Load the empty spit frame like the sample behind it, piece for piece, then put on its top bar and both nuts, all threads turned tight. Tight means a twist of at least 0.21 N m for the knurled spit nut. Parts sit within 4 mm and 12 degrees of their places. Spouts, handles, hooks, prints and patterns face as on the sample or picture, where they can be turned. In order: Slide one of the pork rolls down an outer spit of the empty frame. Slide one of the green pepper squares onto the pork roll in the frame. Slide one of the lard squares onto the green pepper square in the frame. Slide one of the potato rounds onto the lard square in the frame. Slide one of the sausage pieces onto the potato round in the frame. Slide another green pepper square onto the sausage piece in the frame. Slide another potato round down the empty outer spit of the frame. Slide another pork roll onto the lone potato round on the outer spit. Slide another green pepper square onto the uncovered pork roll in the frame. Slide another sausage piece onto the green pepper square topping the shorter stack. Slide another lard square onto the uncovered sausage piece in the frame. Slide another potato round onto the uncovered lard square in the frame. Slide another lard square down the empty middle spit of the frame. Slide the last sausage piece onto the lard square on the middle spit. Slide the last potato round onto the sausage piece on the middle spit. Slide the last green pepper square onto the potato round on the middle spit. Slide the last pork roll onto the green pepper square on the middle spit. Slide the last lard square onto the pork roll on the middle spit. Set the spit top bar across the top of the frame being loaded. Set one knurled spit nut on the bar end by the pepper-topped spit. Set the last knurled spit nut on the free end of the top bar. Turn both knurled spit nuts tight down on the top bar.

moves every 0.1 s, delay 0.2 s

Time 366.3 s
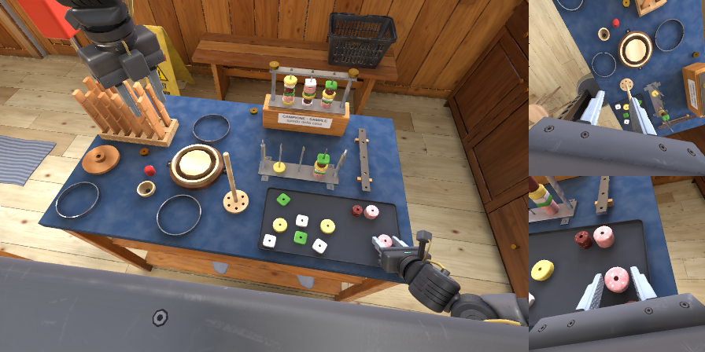C558 R589687309499571571600500502048e642600253 L443589346500600500572500569044e393499315 E507558

R500500500
hold
hold
R500498500
R500488500
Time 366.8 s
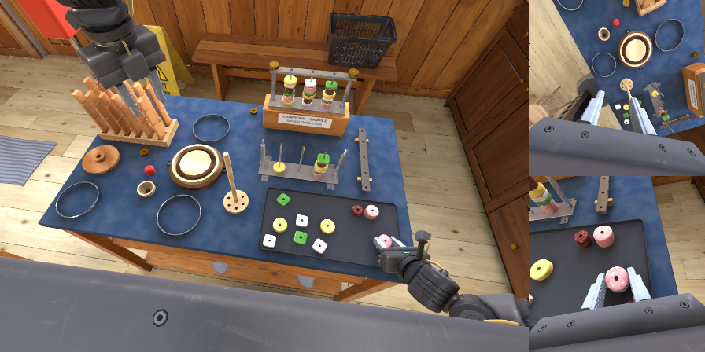C558 R589687309499571571600500502035e642600253 L443589346500600500572500569044e393499315 E507558

R497478502e506489501
R485471511500501500500e500494510
R472470522500502500500e491503520
R462474529500503500500e483512529
R458478533500503500500
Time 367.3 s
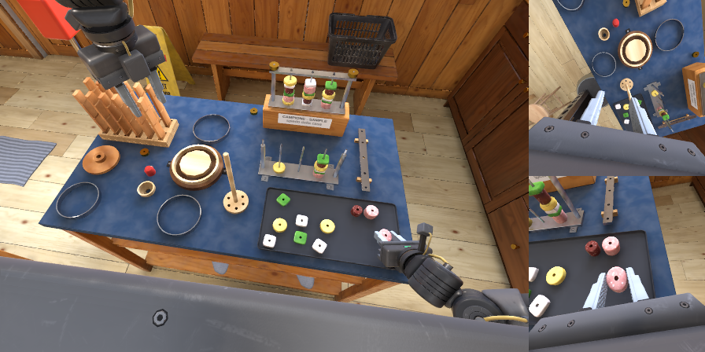C558 R583676314500571571600500500034e641599257 L443589346500600500572500569044e393499315 E507558

R457480534500503500500
R457481533500503500500
R457481532500503500500
R457481532500503500500
R457480533500503500500
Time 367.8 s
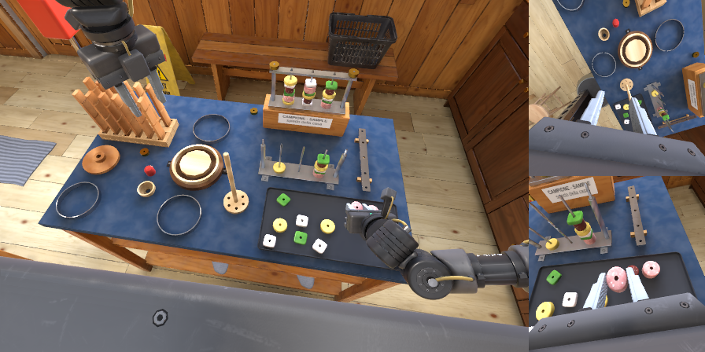C558 R562665331504571570600500495034e626607275 L443589346500600500572500569044e393499315 E507558

R457480534501503500500
R457481533501503500500
R457480533500503500500
R457480533500503500500
R457480533500503501500
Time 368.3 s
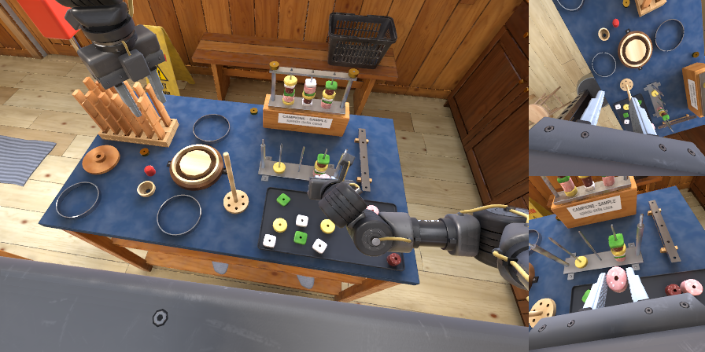C558 R539655348508571570599500489034e605615288 L443589346500600500572500569044e393499315 E507558

R458481535501503500500
R460484536500503500500
R467489539
R474495539
R484498530
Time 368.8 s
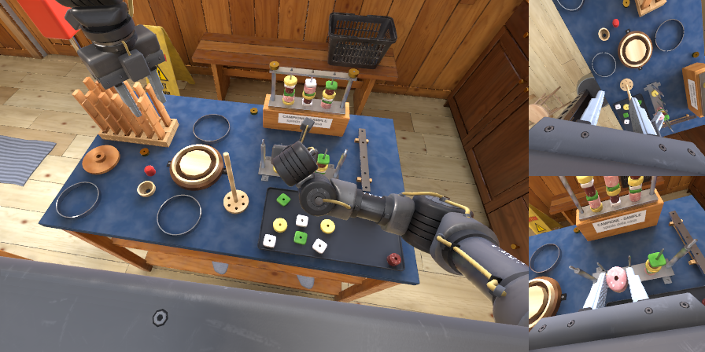C558 R519647367512571569599500484034e577619295 L443589346500600500572500569044e394499315 E507558

R492499519
R498500510
R500501503
hold
hold
